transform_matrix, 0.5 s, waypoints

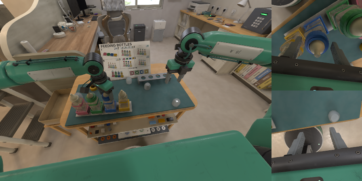R 459 -272 939, 1 0 -100, 1 -100 0, 61. L 468 105 867, 0 1 -100, 68 73 1, 71. Base. Camera 131 -13 1284, 64 -10 -76, -15 -99 0
right matrix: 1.000 0.008 0.009 0.459 0.008 -1.000 0.001 -0.272 0.009 -0.001 -1.000 0.939; gripper: 0.061
left matrix: -0.729 0.684 0.002 0.468 0.684 0.729 0.006 0.105 0.003 0.005 -1.000 0.867; gripper: 0.071
base: 0.000 0.000 0.000

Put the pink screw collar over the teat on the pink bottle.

right matrix: 1.000 0.008 0.009 0.459 0.008 -1.000 0.000 -0.272 0.009 0.000 -1.000 0.939
left matrix: -0.804 0.595 0.002 0.470 0.595 0.804 0.005 0.108 0.001 0.005 -1.000 0.929
